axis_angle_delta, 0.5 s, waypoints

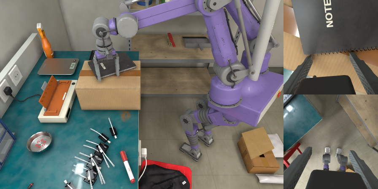R 508 88 321, 0 0 -100, 0 -100 0, 80. L 325 581 166, 0 0 -100, -31 -95 0, 80. Camera -301 997 764, 50 -51 -70, -71 -70 1

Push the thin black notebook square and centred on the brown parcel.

right position: 0.0 0.0 0.0
left position: 2.2 0.4 1.8; rotation: -0.06 -0.04 -1.00 6.5; gripper: 8.0
